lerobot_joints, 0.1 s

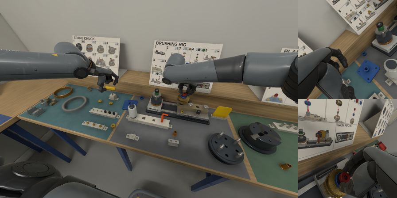R joints 112 34 -107 86 91 -91 133, 638 -66 1027, 0 0 -100, 44 -90 0, 22, tips 16 27 123, 25 66 125, 6 64 124, -13 41 61. L joints 23 129 -21 131 105 -37 28, 500 340 1088, 0 1 -100, -98 18 0, 29, tips 17 -15 108, 27 -77 109, 6 -44 75, -13 -40 67. Torso joints 638. Base. Head 15 42. Camera 131 22 1400, 72 19 -67, 26 -97 0
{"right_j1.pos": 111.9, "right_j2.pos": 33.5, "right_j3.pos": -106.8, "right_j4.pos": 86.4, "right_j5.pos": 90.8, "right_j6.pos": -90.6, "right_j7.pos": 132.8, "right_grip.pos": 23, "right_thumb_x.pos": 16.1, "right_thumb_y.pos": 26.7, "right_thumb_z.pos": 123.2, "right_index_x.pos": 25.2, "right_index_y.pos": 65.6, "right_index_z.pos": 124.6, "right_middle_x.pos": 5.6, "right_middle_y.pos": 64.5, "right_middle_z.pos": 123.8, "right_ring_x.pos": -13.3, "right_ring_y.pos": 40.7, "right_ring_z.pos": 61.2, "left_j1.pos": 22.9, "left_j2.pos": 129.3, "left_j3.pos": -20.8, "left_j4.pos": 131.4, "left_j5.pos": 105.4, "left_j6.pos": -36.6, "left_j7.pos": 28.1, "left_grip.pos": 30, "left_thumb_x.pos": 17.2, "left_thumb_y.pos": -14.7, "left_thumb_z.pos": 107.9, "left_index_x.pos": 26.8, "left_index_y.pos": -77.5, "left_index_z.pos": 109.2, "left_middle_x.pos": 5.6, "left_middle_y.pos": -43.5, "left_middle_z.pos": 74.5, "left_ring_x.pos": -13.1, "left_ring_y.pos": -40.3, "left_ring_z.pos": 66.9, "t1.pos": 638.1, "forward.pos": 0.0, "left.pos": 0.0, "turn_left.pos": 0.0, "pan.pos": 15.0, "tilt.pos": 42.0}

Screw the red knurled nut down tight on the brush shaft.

{"right_j1.pos": 111.9, "right_j2.pos": 34.1, "right_j3.pos": -106.8, "right_j4.pos": 87.5, "right_j5.pos": 89.8, "right_j6.pos": -89.6, "right_j7.pos": 131.6, "right_grip.pos": 4, "right_thumb_x.pos": 20.1, "right_thumb_y.pos": 58.7, "right_thumb_z.pos": 111.2, "right_index_x.pos": 24.2, "right_index_y.pos": 48.6, "right_index_z.pos": 119.1, "right_middle_x.pos": 5.6, "right_middle_y.pos": 50.9, "right_middle_z.pos": 118.2, "right_ring_x.pos": -13.3, "right_ring_y.pos": 40.6, "right_ring_z.pos": 61.2, "left_j1.pos": 22.8, "left_j2.pos": 129.2, "left_j3.pos": -20.9, "left_j4.pos": 131.2, "left_j5.pos": 105.4, "left_j6.pos": -36.6, "left_j7.pos": 27.9, "left_grip.pos": 31, "left_thumb_x.pos": 17.2, "left_thumb_y.pos": -14.7, "left_thumb_z.pos": 107.9, "left_index_x.pos": 26.3, "left_index_y.pos": -78.2, "left_index_z.pos": 109.2, "left_middle_x.pos": 5.6, "left_middle_y.pos": -43.7, "left_middle_z.pos": 74.2, "left_ring_x.pos": -13.1, "left_ring_y.pos": -40.3, "left_ring_z.pos": 67.0, "t1.pos": 638.1, "forward.pos": 0.0, "left.pos": 0.0, "turn_left.pos": 0.0, "pan.pos": 15.0, "tilt.pos": 42.0}
